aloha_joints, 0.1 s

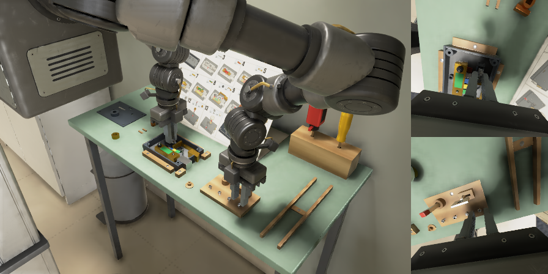R joints 64 45 -114 114 -56 -33 -22, 336 -294 45, 0 0 -100, -8 -100 0, 20. L joints 68 2 -115 86 -63 -20 84, 408 35 36, 0 0 -100, 100 0 0, 11. Torso joints 915. Base. Camera -173 -649 659, 60 56 -57, 68 -74 0
[1.190, 0.035, -2.004, 1.495, -1.094, -0.347, 1.463, 0.10, 1.124, 0.780, -1.990, 1.990, -0.984, -0.575, -0.383, 0.19, 0.915, 0.000, 0.000, 0.000]

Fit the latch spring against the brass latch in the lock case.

[1.185, 0.033, -2.006, 1.488, -1.089, -0.349, 1.458, 0.00, 1.124, 0.780, -1.990, 1.990, -0.984, -0.575, -0.383, 0.19, 0.914, 0.000, 0.000, 0.000]
